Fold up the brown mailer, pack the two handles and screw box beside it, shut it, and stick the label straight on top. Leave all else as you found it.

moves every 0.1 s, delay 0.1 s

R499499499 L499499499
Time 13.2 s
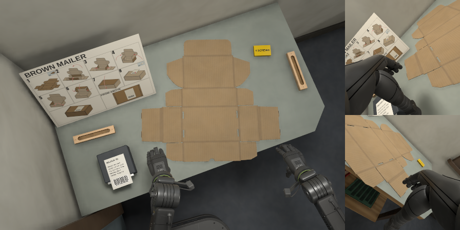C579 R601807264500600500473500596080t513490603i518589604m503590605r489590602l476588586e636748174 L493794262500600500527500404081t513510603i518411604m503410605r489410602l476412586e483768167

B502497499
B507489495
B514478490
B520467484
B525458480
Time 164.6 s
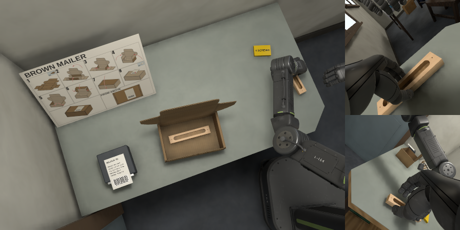C579 R652807338481598494408480465026t513520604i517559605m504559605r490559602l477561592e741737321 L623830351503600501408503462026t514480604i517441605m503442605r489443602l477444592e594768273

L453478447500478500500t499478493i500513497
L454479447500478500500
L454479447500478500500t500479493
L454479447500478500500t500479494i500512497
L453478447499478500500
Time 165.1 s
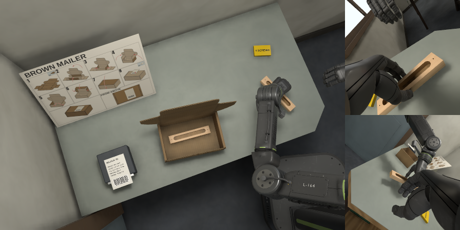C579 R652807338481598494408480465026t513520604i517559605m504559605r490559602l477561592e741737321 L603821330502600503424504435026t513480604i518441605m504441605r490442602l477444592e576761243

L454478447499478500500t500481494r500503499
L454478448499478500500i499511497
L455479450500478500500m500504498
L453480452500478500500
L448482457500478500500e521498447
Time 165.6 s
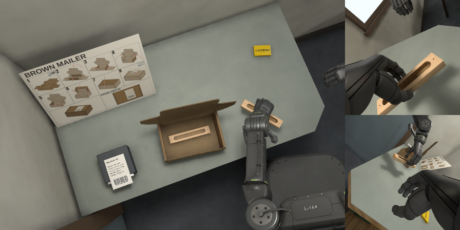C579 R652807338481598494408480465026t513520604i517559605m504559605r490559602l477561592e741737321 L584813308502600503448504415026t513480604i518441605m504441605r490442602l477444592e566742219

L442485464500478501500t500479494i500512497m500506499e530516455
L437491473499478501500t500478493i500513497e525520472
L433495482499477501500
L429499489499477500500
L427500494500477500500t500479493i499512496
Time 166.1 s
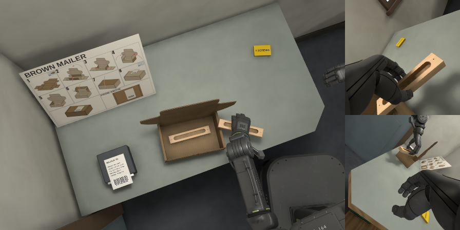C579 R652807338481598494408480465026t513520604i517559605m504559605r490559602l477561592e741737321 L558807294501600504479504402026t513480604i518441606m503441605r490442602l477444592e575745204

L427500495500477500500t500481494i499511497m500505498
L427500496500477501500
L427500496500477501500e487498524
L430500496500479501500i500511497
L450499496500484501500
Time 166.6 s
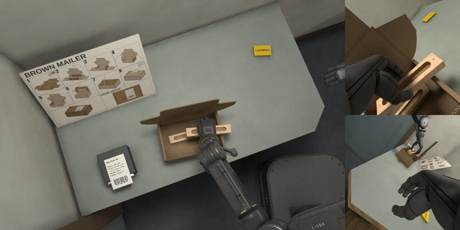C579 R652807338481598494408480465026t513520604i517559605m504559605r490559602l477561592e741737321 L532808293501600504508504400026t513480604i517441605m503442605r490442602l477444592e572746209

L472498497t500479494i500512497
hold
hold
hold
L501499499500500501500
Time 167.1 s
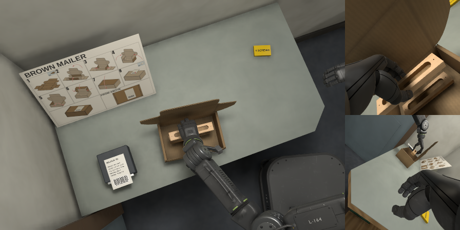C579 R652807338481598494408480465026t513520604i517559605m504559605r490559602l477561592e741737321 L519808292500600504521504402026t512480604i517442605m503441605r490442602l477444592e570745214

hold
hold
L501514499
L501529499
L501542499
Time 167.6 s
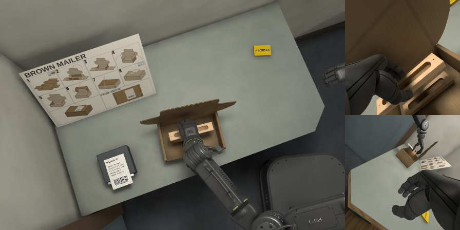C579 R652807338481598494408480465026t513520604i517559605m504559605r490559602l477561592e741737321 L518809292499600504521504402026t512480604i517442605m503441605r490442602l477444592e570746214

L501544499t501480494i500511497r500502500
L502538499
L502528499t501485496i500508498m500504499
L502516499t500495499i500503500m500501500r500501500
Lt500501500i500499500m500499500r500500499l500499500
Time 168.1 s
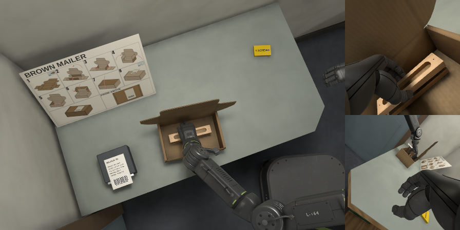C579 R652807338481598494408480465026t513520604i517559605m504559605r490559602l477561592e741737321 L518825292500600504521504402026t513480604i518441605m503441605r489441602l477444592e573755221

Lt500501500i500499500m500499500r500499500l500498500
Lt500501500i500498500m500498500r500498500l500497500
Lt500502500i500498500m500497500r500497500l500497500
Lt500506500i500495500m500494500r500494500l500493500
Lt500506500i500495500r500494500l500491500
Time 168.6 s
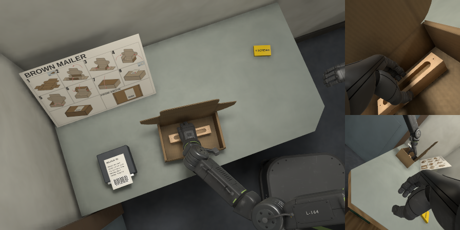C579 R652807338481598494408480465026t513520604i517559605m504559605r490559602l477561592e741737321 L519827292499600504521504402031t513483604i518439606m503439605r489439602l477441592e573756223

Li500496500r500495500
Ll500495500
Ll500498500
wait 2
L501484499
L503470499t500502500i500497500m500497500r500498500l500497500
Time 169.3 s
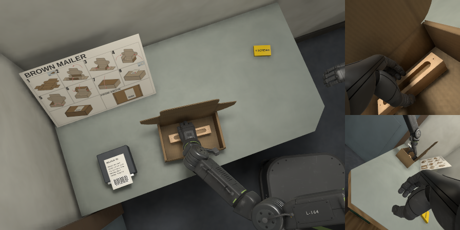C579 R652807338481598494408480465026t513520604i517559605m504559605r490559602l477561592e741737321 L518827292499600504521504402042t513489604i518434606m503434605r489433602l477431592e573756223

L512458500t500508500i500492500m500491500r500492500l500492499
L524456500500501500500t500511500i500489500m500489500r500489500l500490498e493472470
L540465501
L552477501500502499500
L562487502500503499500
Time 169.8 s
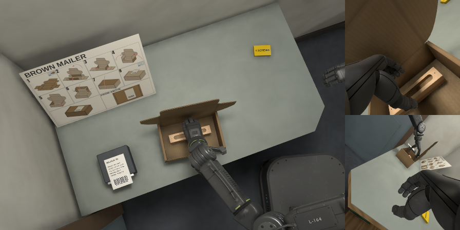C579 R652807338481598494408480465026t513520604i517559605m504559605r490559602l477561592e741737321 L524813292499600503521504402062t512498605i518423606m503423605r489423602l477421590e571747212

L568491502
L571492502500503499500
L572492502
L570493505501503499500
L566495510501503500500
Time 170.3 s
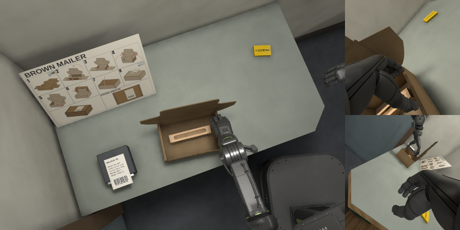C579 R652807338481598494408480465026t513520604i517559605m504559605r490559602l477561592e741737321 L551809294499600503517503402065t513500604i518422606m503422605r489422602l477421590e577746201

L557497521501503500500
L548500532
L536503546500503499500
L528505556
L523506563500503500500
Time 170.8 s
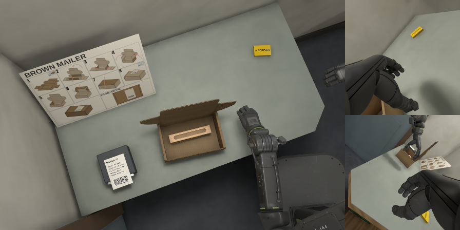C579 R652807338481598494408480465026t513520604i517559605m504559605r490559602l477561592e741737321 L573809303499600503514503401065t513500604i518422606m503422605r489422602l477421590e582756205

L521507565500503500500
L520507566501503500500
L520507566501503500500
L520507567
L521507567501502500500
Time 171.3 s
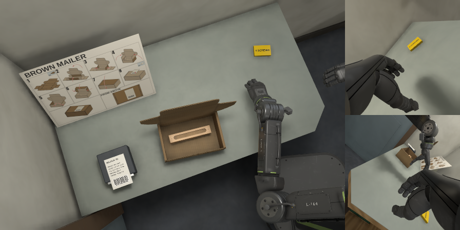C579 R652807338481598494408480465026t513520604i517559605m504559605r490559602l477561592e741737321 L582813333500600503510503401065t513500604i518422606m503422605r489422602l477421590e582767236

L521507567501503500500
L521508567
L521507567501503500500
L521508567501503500500
L521507567
